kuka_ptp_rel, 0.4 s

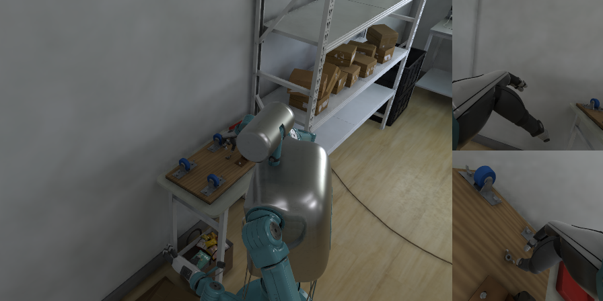R joints -25 49 36 110 48 -60 17, 370 -556 74, 0 0 -100, 94 -35 0, 11, tips 15 28 124, 15 65 126, 6 44 74. L joints -31 32 9 135 90 -21 -8, 362 183 162, 33 -82 -47, -91 -13 -40, 96, tips 15 12 123, 21 -106 124, 4 -106 125. Torso joints 265. Base. Camera 12 957 1316, 19 -76 -63, -97 -24 0

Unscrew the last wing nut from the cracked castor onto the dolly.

R: PTP_REL {A1 -8.22, A2 1.44, A3 11.72, A4 -14.40, A5 27.10, A6 3.12, A7 -37.65}
R: GRIP(11.8)
L: PTP_REL {A1 0.03, A2 0.01, A3 0.01, A4 -0.05, A5 0.08, A6 -0.03, A7 -0.05}
